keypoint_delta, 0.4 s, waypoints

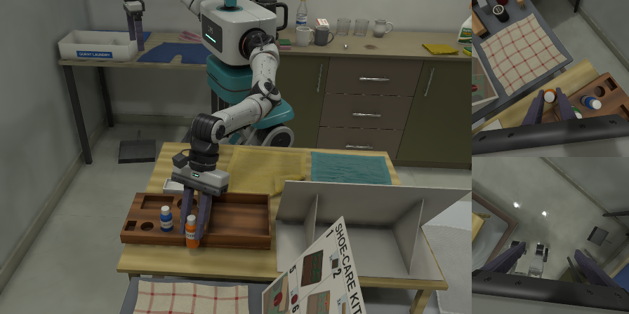R -393 551 1625, 0 100 0, -42 0 91, 128. L -95 707 715, -16 94 -31, -89 0 46, 31. Base. Camera 809, 1 56 83, 100 -2 0

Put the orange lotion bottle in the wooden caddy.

R500500500 L397500539490500535457499510 B500500500
